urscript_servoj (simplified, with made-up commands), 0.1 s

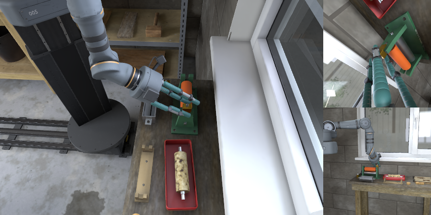R joints -65 78 76 103 97 64 -105, 596 262 142, 50 65 -58, -36 -45 -82, 43. Torso joints 909. Camera 885 -26 702, -49 30 -82, 56 83 -2
servoj([-1.1337, 1.3534, 1.3211, 1.7923, 1.6915, 1.1085, -1.8347])
rq_move(168)
set_torso([0.909])

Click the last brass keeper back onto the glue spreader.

servoj([-1.1337, 1.3604, 1.3143, 1.8018, 1.6852, 1.1095, -1.8375])
